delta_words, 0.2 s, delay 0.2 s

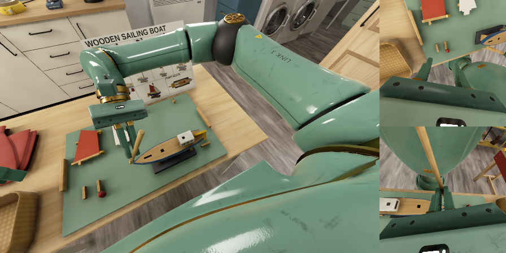R -141 294 113, 26 58 -77, -78 -35 -52, 8. L -384 282 53, 31 95 1, 95 -31 3, 50. Base. Camera 488, 0 84 53, 100 0 0

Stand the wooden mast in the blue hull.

R right 45 down 1 away 47 tipnear 4 cw 5 tipright 25 close 8 L right 0
